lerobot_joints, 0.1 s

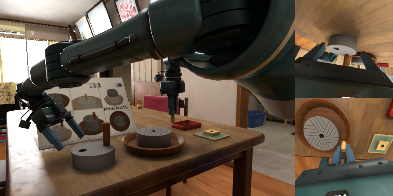R joints 84 23 -84 96 -95 95 -125, 449 -57 849, 0 -2 -100, 31 -95 1, 15. L joints 78 29 -90 23 116 -110 40, 518 314 788, -47 -45 -76, 69 -72 0, 110. Torso joints 291. Base. Camera -124 472 978, 81 -58 -10, -58 -82 -1
{"right_j1.pos": 83.9, "right_j2.pos": 23.3, "right_j3.pos": -83.8, "right_j4.pos": 96.3, "right_j5.pos": -95.4, "right_j6.pos": 95.2, "right_j7.pos": -125.2, "right_grip.pos": 13, "left_j1.pos": 78.0, "left_j2.pos": 28.7, "left_j3.pos": -89.7, "left_j4.pos": 23.3, "left_j5.pos": 116.5, "left_j6.pos": -110.2, "left_j7.pos": 40.4, "left_grip.pos": 100, "t1.pos": 290.5, "forward.pos": 0.0, "left.pos": 0.0, "turn_left.pos": 0.0}

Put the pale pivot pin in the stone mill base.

{"right_j1.pos": 84.1, "right_j2.pos": 14.2, "right_j3.pos": -84.4, "right_j4.pos": 88.6, "right_j5.pos": -96.2, "right_j6.pos": 94.6, "right_j7.pos": -123.9, "right_grip.pos": 0, "left_j1.pos": 78.0, "left_j2.pos": 28.7, "left_j3.pos": -89.7, "left_j4.pos": 23.3, "left_j5.pos": 116.5, "left_j6.pos": -110.2, "left_j7.pos": 40.4, "left_grip.pos": 100, "t1.pos": 290.5, "forward.pos": 0.0, "left.pos": 0.0, "turn_left.pos": 0.0}
